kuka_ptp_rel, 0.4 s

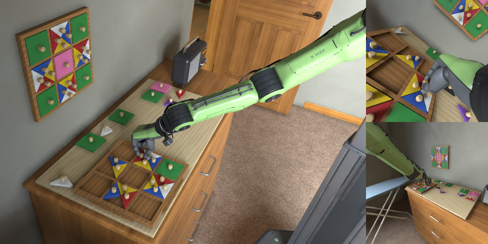R joints 21 35 49 -51 56, 501 -578 46, 0 -4 -100, 44 -90 4, 3, tips 15 34 124, 16 60 126, 7 44 72, -10 40 64. Torso joints 877. Base. Camera 1006 17 802, -60 -52 -61, -71 69 11

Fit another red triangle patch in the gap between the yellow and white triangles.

PTP_REL {A1 -0.15, A2 0.09, A3 0.57, A4 -0.46, A5 0.08}
GRIP(3.8)
SET_thumb({thumb_x -0.5, thumb_y -4.5, thumb_z 0.8})
SET_index({index_x 0.1, index_y 4.5, index_z 0.9})
